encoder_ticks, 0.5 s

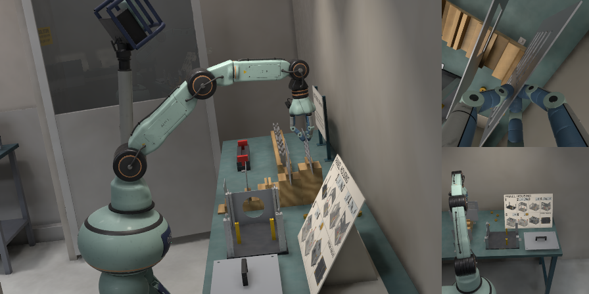R joints -11 37 52 -2 82 11, 610 112 1107, 3 0 -100, 100 0 3, 3, tips 0 -11 147, 8 5 147, -7 5 148. Torso joints 276. Base. Camera 454 -1988 1636, -7 97 -24, 99 4 -13
1926,2469,2638,2028,2977,2169,3,0,-11,147,8,5,147,-7,5,148,276,0,0,2048

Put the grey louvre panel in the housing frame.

1926,2469,2639,2028,2976,2169,15,0,10,135,-15,-9,129,16,-9,128,276,0,0,2048
